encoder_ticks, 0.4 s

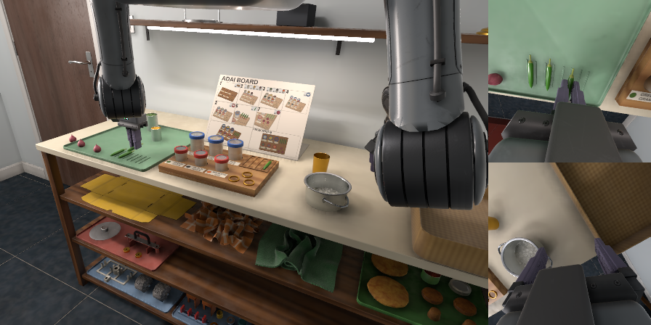R joints -29 13 14 124 -43 -74 64, 315 -337 958, 32 -13 -94, -39 -92 0, 94. L joints -1 0 46 87 -11 -86 -35, 314 517 857, 1 0 -100, 1 -100 0, 10. Torso joints 617. Base. Camera -441 -271 1289, 82 38 -43, 43 -90 3
1712,2193,2204,3463,1556,1211,2773,94,2037,2045,2576,3040,1920,1072,1654,10,617,0,0,2048

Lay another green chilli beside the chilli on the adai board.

1713,2193,2204,3463,1556,1211,2773,94,1984,1994,2426,3212,1957,971,1765,8,617,0,0,2048
